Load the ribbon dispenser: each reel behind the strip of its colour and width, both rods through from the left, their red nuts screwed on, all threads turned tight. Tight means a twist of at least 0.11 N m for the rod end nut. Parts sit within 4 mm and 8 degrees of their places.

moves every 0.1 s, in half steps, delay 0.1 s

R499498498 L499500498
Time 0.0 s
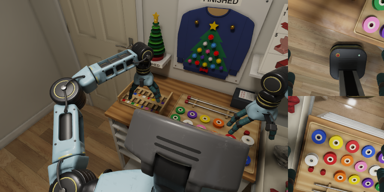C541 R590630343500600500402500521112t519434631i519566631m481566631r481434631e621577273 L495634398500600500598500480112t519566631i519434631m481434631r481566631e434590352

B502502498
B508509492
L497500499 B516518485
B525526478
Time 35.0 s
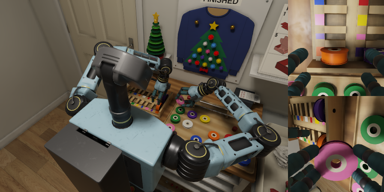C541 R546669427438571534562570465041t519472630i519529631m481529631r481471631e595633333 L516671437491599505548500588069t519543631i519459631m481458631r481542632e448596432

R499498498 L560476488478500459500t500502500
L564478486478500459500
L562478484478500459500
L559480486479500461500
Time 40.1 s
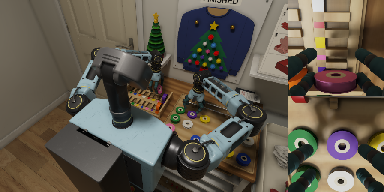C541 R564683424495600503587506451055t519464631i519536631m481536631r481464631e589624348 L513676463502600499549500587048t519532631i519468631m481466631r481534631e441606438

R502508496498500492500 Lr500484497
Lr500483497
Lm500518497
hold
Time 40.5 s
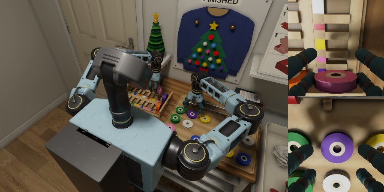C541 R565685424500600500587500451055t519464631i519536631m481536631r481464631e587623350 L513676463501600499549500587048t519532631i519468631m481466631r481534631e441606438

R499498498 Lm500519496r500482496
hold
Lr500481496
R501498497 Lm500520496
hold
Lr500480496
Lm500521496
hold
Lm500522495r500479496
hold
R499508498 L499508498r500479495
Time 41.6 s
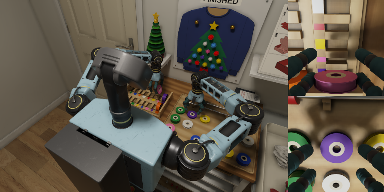C541 R565685424500600501587500451055t519464631i519536631m481536631r481464631e588623350 L513676463501600499549500587048t519532631i519468631m481466631r481534631e441606438

R502524499 L501520497m500523495r500478495
R502536499 L502534499499500498500
R502542499 L502540499
R502542499t500505500i500495500m500495500r500505500 L502538499m500524495r500477495
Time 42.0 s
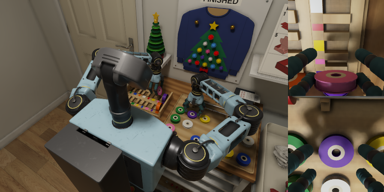C541 R565690424500600500587500451055t519464631i519536631m481536631r481464631e587626350 L513681463502600499549500587048t519532631i519468631m481466631r481534631e442609438

R499540498500500500500 L501530497499500498500m500524494
R499530498t500505500i500495500m500495500r500505500 L499522498r500476495
R499518498t500505500i500495500m500495500r500505500 L497514499m500525494
Rt500503500 L496508500r500476494
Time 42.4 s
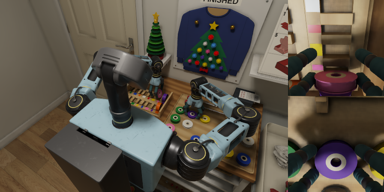C541 R565695424500600500587500451046t519469631i519531631m481532631r481468631e587628351 L513685463502600498549500587048t519532631i519468631m481466631r481534631e442611438

Rt500507499i500487498m500487498r500513498 L492504502r500475494
Rt500513497i500479495m500479495r500521495 L494504501503500505500
Rt500515496i500477493m500477493r500524493 L499504498507500512500m500526494
L508504493514500524500m500526493r500474494
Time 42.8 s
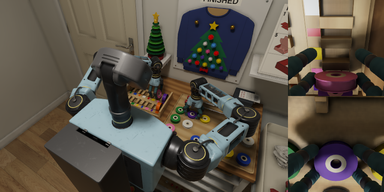C541 R565695424500600500587500451041t519471631i519529631m481529631r481470631e587628351 L512686464500600500549500587048t519532631i519468631m481466631r481534631e443611438

Rt499512497i500479494m500479494r500522494 L514506489521500536500
Ri500480494m500480494r500521494 L520508486526500543500t500513500i500488500m500514497r500486498
Rt499511497i500481494r500520494 L520508486527500545500t500515500i500485500m500509499r500491499
Ri500481495 L516510488521500536500m500507500r500493500
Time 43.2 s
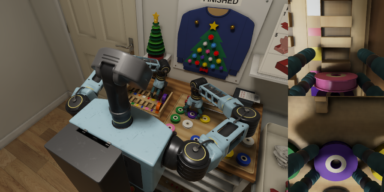C541 R565696424500600500587500451041t519471630i519528631m481529631r481470631e587628351 L515688463478597512549500587065t519542631i519460632m481466631r481535631e457611434

Rt500512497r500521494 L508506493513500522500m500505500r500495500
Rt500513497i500480494m500479494r500523494 L502502496506500510500m500503500r500497500
Ri500479494r500523493 Lm500501500r500499500
R499492498m500478494 Lm500498500r500502500
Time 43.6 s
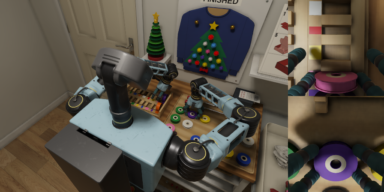C541 R566696424500600500587500451041t519471630i519528631m481529631r481470631e587628351 L516688462468593517549500587077t519547631i519454631m481465631r481535632e463613431

R499480498 Lm500496500r500504500
R497466499502500503500 Lm500494500r500505500
R496458498504500507500 Lm500492500r500508500
R495454499507500512500 Lm500492500r500508500
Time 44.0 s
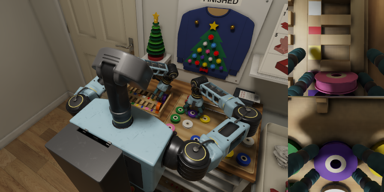C541 R565691424498600501587502451041t519471630i519528631m481529631r481470631e588627350 L516688462468593518549500587077t519547631i519453631m481459632r481541632e464613431

R495450499510500517500
R490448499513500522500 L498488497
R483450499514500527500 L499468498e501482495
R474452499514500527500 L497450499498500497500
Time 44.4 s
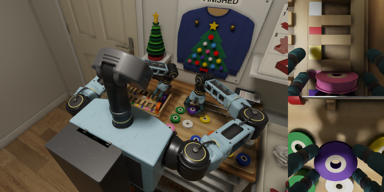C541 R564684424489599507586513452041t519471630i519528631m481529631r481470631e590626347 L516688462468593518549500587077t519547631i519453631m481454632r481546632e464612431

R468456501515500529500 L496442498493500488500
R462460502516500528500 L495440496488500479500
R455464503516500528500 L498440489483500471500
R449468505515500529500 L504444479481500465500t500498500i500503500m500502500r500499500
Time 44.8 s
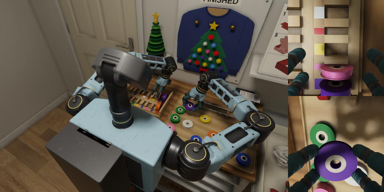C541 R559677424473595516583531454041t519471630i519528631m481529631r481470631e592626342 L516678462475596514549500587077t519547631i519453631m481454632r481546632e460607431

R446472507515500529500 L509450469479500461500t500494500i500508500m500508500r500493500
R446474511515500529500 L516458456478500459500t500498500i500502500m500502500r500499500
R445478514516500528500e501512497 L520466444476500460500t500501500i500499500m500499500
R446482516515500526500 L523472437476500460500t500502500
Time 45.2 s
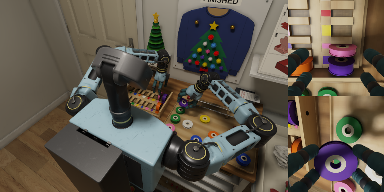C541 R548672427456587525575550458041t519471630i519528631m481529631r481470631e593628339 L519670455500600500549499587071t519544631i519457631m481457632r481544632e445602435

R448488519515500526500 L524476435476500460500
R451492520513500525500 L524478435478500462500
R456492519512500523500 L524480439479500464500
R462494518511500519500 L519482447482500469500
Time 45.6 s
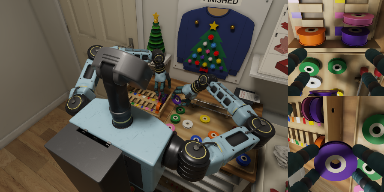C541 R540670430445577531567563462041t519471630i519528631m481529631r481470631e593631340 L524666444522597488549500587073t519545631i519455631m481455632r481545632e437603437

R468496517510500517500 L516486456485500474500
R477498512507500512500 L509490469490500483500
L506494483494500490500
R493498500502500503500
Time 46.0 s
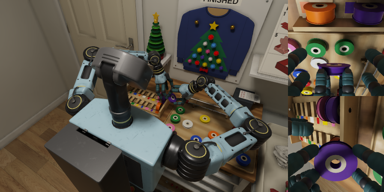C541 R536669433439572534562570465041t519471630i519528631m481529631r481470631e592634341 L527664438533593482549500587073t519545631i519455631m481455632r481545632e433605438

hold
hold
hold
L501512495t500495500i500504500m500503500r500497500
L504522491
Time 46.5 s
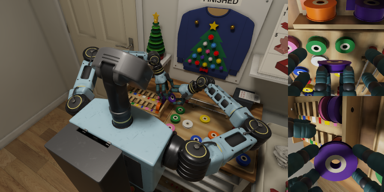C541 R535669433438571534562571465041t519471630i519528631m481529631r481470631e592634341 L527664438534592481549500587073t519545631i519455631m481455632r481545632e432605438

L505530488i500504500m500504500
L506530490t500495500i500508500m500509500r500491500
L507528491t500495500i500510500m500510500r500490500
L507524491t500495500i500504500m500504500
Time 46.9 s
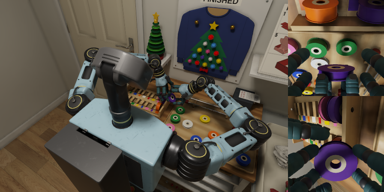C541 R535669433438571534562571465041t519471630i519528631m481529631r481470631e592634341 L528668436534592481549500587063t519539631i519460631m481460632r481541632e433607439

L504516495t500495500i500505499m500505499r500495499
Lt500498500
Lt500496499i500509498m500510498r500490498
Rt499510498i501484496m501483496r501518496 Lt500493499i500512498m500514498r500486498
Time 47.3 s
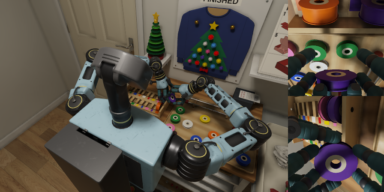C541 R535669433438571534562571465041t519471630i519528631m481529631r481470631e592634341 L529671436534592481549500587050t519533631i519468631m481465631r481536631e435608439

Rt500503500i500494499m500494499r500506499 L498500497t500494499
Rt500499500i500501500m500501500r500499500 Lt500502501i500495501m500503500r500497500
Rt500497500i500503500m500503500r500497500 Lt500504501r500496500
Rt500495500i500504500m500504500r500495500 Lm500503500r500495500
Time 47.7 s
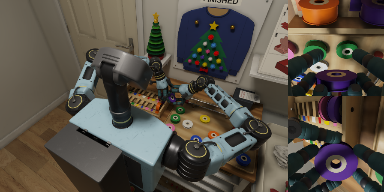C541 R535669433438571534562571465043t519470631i519530631m481531631r481469631e592634341 L529671436534592481549500587036t519528630i519476629m481466631r481536631e435608439

Rt500491500i500509500m500508500r500491500 Lm500504500r500494500
Ri500509500m500509500r500493500 Lr500493500
Ri500505500m500505500r500496500 Lm500505500r500493499
Rt499499500 Lm500506499r500492499
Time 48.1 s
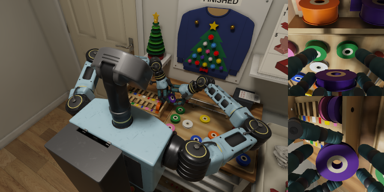C541 R535669433438571534562571465059t519462631i519538631m481538631r481462631e592634341 L529671436534592481549500587047t519532631i519468631m481465631r481535632e435608439

Rm500499500 Lm500507499r500492499
R501498497i500499500r500501500 Lm500508499r500492499
R511486491t500505500i500493500m500493500r500507500 Lm500509499r500491499
R525472483t500503500i500497500m500497500r500503500
R535470470500500496500t500507500i500491499m500491499r500509499 Lm500510499
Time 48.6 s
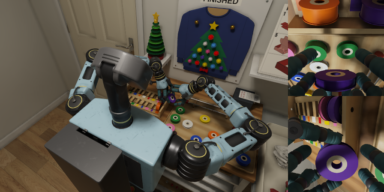C541 R536669433438571534562571465059t518462631i519538631m481538631r481463631e592634340 L529671436534592481549500587048t519532631i519468631m481465631r481535631e435608439

R545476455495500491500t500500501i500501500m500501500r500499500 L497498499r500490498
R555492432491500485500m500501500 L479498503503500505500m500511499
R564504413488500479500t500497500 L457498509506500515500m500512499r500489498e488480495
R572514399485500474500 L427498518513500525500
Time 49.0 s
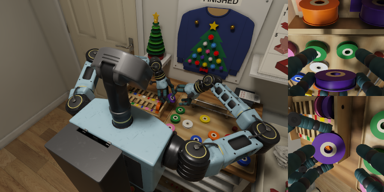C541 R543665426441574533564567464053t518465631i519534631m481535631r481466631e595631334 L528671436533592481549500587048t519532631i519468631m481465631r481534631e434608439

R575518391483500471500 L402498523517500532500m500513498r500489498
R576520390482500469500 L394502526520500534500r500488498
R578520388482500469500 L400508527521500536500m500514498
R578520388482498469500 L419522525518500534500r500487498
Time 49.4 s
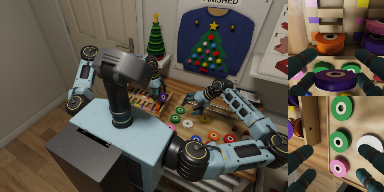C541 R558668406456586526575551458056t518464631i519536631m481536631r481464631e599628315 L512672440516598491549500587048t519532631i519468631m481465631r481534631e427602437

R578520388482498469500 L441530519514500527500m500515497
R578522388482498469500 L465524512509500518500r500486498
R578522388480500470500 Lm500516497
R577520387480500470500 L491504501r500485498
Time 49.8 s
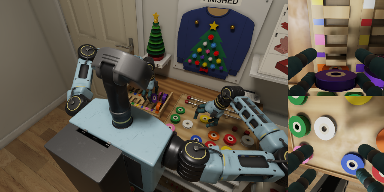C541 R570671390470593518582536454056t518464631i519536631m481536631r481464631e598626304 L503676443503600498549500587048t519532631i519468631m481466631r481534631e427601437

R575522388482500469500 Lm500516497
R573530392482500469500 Lr500484498
R569540401483500471500 Lm500517497
R557548420483500475500 Lr500483497
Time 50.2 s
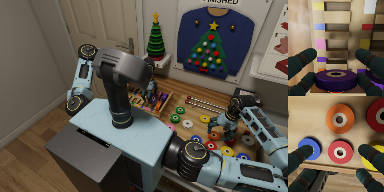C541 R585676369488599508586514451056t518464631i519536631m481536631r481464631e594625287 L502676444501600499549500587048t519532631i519468631m481466631r481535631e427601437

R541550440485500479500
R522536463 Lm500518496r500482497
R509518483495498491500
Lm500519496r500481496
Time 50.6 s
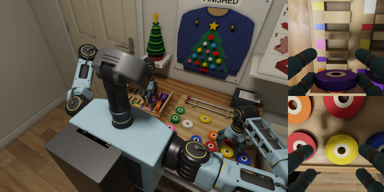C541 R592684359499600501587501451056t518464631i519536631m481536631r481464631e592625282 L502676444501600499549500587048t519532631i519468631m481466631r481535631e427601437

R499500498
Lm500519496r500480496
hold
Lm500520496r500479496
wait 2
Lm500521496r500478495
hold
Lr500477495
Lm500522495
Lr500476495
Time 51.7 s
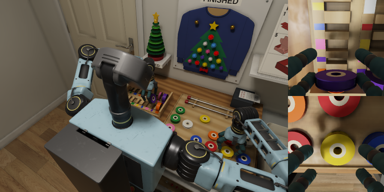C541 R592684359500600500587500451056t518464631i519536631m481536631r481464631e592625282 L502676444501600499549500587048t519532631i519468631m481466631r481534631e427601437

Lm500523495
R498508501 L499506498r500476494
R503522501 L500518500
R504536502 L498528501m500524495r500475494
R504542500 L498534501
R500542500t500505500i500495500m500495500r500505500 L497534499
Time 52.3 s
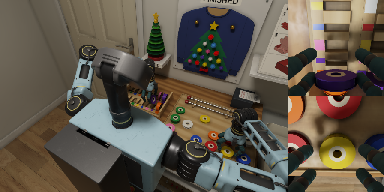C541 R593687359500600500587500451056t518464631i519536631m481536631r481464631e592625283 L502679444501600499549500587048t519532631i519468631m481466631r481534631e428602438

R499538498 L499528498m500525494r500474493
R497530499t500505500i500495500m500495500r500505500 L497520499
Rt500505500i500495500m500495500r500505500 L497514499m500526494
Rt500502500 L494508501r500473493
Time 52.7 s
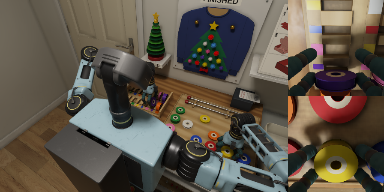C541 R593694359500600500587500451048t518468631i519532631m481532631r481468631e593626284 L502684444501600499549500587048t519532631i519468631m481466631r481534631e429604438

Rt500507499i500488498m500488498r500512498 L490506503m500527493
Rt500512497i500479495m500479495r500520495 L492504502502500503500
Rt500514496i500477493m500477493r500523493 L499504498507500512500
R499490498 L508504493514500524500m500528493r500472492e564482490
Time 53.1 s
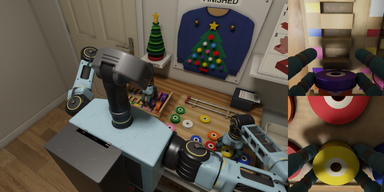C541 R593695359500600500587500451043t518471631i519530631m481530631r481470631e593626284 L501685444501600499549500587048t519532631i519468631m481466631r481534631e429605438

R499472498 L517506490521500536500
R495448508504502507500i500479494 L521506488526500543500t500513500i500488500m500516497r500484497
R484432524509500515500 L520508486527500545500t500515500i500485501m500511499r500489499
R469430549514500524500 L514510489521500536500i500487500m500509499r500491499
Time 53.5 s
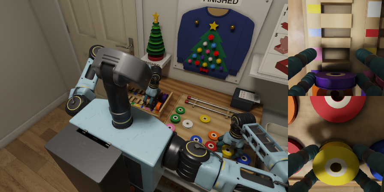C541 R593690360498600501587502451041t519471630i519529631m481529631r481470631e593626283 L504686443480597511549500587059t519538632i519463631m481465631r481534631e447602435

R453442577517500529500 L508506493513500522500m500507500r500493500
R440456594517500532500e523502563 Lm500505500r500496500e525504492
R433466603518500534500e525502574 L497502499m500503500r500498500
R432470605518500531500 Lm500501500r500500499
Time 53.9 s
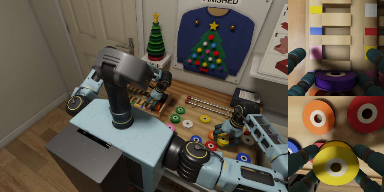C541 R586681371484598509586519452041t519471630i519529631m481529631r481470631e595626289 L505687442467593518549500587077t519547631i519454631m481465632r481535632e454603433

R433472607518500531500 Lm500498500r500502500
R433472607518500531500 Lm500496500r500504500
R432472608519500533500 Lm500495500r500506500
R429472607519502533500 Lm500492500r500508500
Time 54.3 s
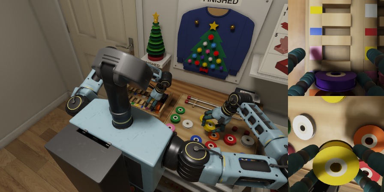C541 R575676389466592518581538455041t519471630i519529631m481529631r481470631e598627302 L505687442467593518549500587077t519547631i519453631m481463632r481537631e454603433

R427474604519502533500 Lm500492499r500508500
R422476595518502531500 L499486498
R415480583520502530500e495516561 L499468498
R416486566518502526500e494512552 L497448499497500495500m500498500
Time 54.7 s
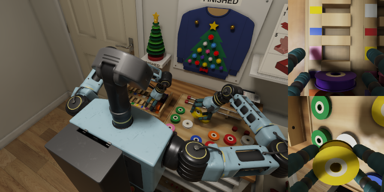C541 R563672407450582527571557459041t519471630i519529631m481529631r481470631e599629316 L505687442467593518549500587077t519547631i519453631m481455631r481545631e454603433

R425490549515500521500 L496434498493500488500
R445494533509500515500 L503430493488500479500
R468496517 L516430488484500470500
L536440479480500463500t500498500i500504500m500504500r500497500
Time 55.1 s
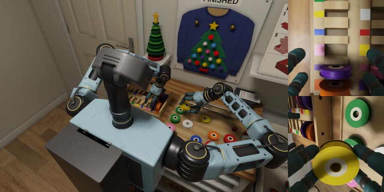C541 R550670417439572534563570465041t519471630i519529631m481529631r481470631e598632324 L506676442475596514549500587077t519547631i519453631m481453631r481546631e446598433

L557456466478500462500t500494500i500510500m500510500r500491500e476498507
R497500499503502501500 L572468457476500460500t500498500i500504500m500503500r500498500e494506506
R499500498 L581476452476500460500t500501500i500498500m500499500r500501500
L584480450478500459500t500502500
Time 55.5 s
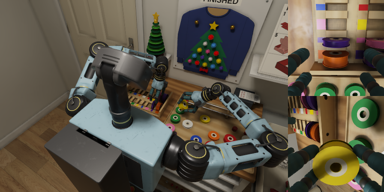C541 R549669418438571534562571465041t519471630i519529631m481529631r481470631e598632324 L514669437494600504549500587067t519543631i519459631m481459631r481541632e443597434

R499498498500500500500 L586482449478500459500
L583484451478500459500
L577484454478500462500
L567486460481500467500
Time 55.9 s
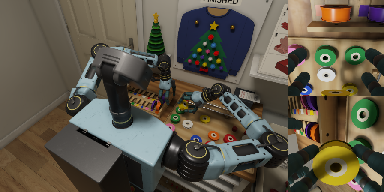C541 R549670418438571535561571465041t519471630i519529631m481529631r481470631e598632323 L529666429516598491549500587073t519545631i519455631m481456631r481544632e444600435

L553490468484500472500
L537494476490500480500
hold
hold
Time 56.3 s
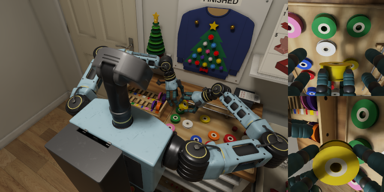C541 R549670418438571535561571465041t519471630i519529631m481529631r481470631e598632323 L540664422533593482549500587074t519545631i519455631m481456631r481544632e446604436

hold
hold
L501510497t500495500i500505500m500504500r500496500
L505520497
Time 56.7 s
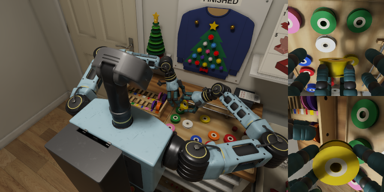C541 R549670418438571535561571465041t519471630i519529631m481529631r481470631e598632323 L541664422534592481549500587072t519544631i519456631m481456631r481544632e446604436

L507528496m500504500
L509528495499500498500t500497500i500506500m500506500r500495500
L508526493t500496500m500504500
L506524494t500495500i500505500m500505500r500496500
